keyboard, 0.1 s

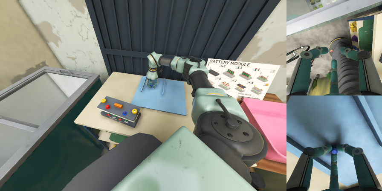R 71 546 627, 0 100 0, 7 0 -100, 15, tips 0 -16 145, 14 8 145, -14 8 145. L -478 329 12, 0 100 0, 0 0 100, 37, tips 0 27 146, 23 -13 146, -23 -13 146. Base. Head -37 47. Camera 1394, 0 73 68, 100 0 0

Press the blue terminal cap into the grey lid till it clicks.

R> x15 thumb 0 9 -6 index -11 -6 -9 middle 11 -6 -9 L> x1
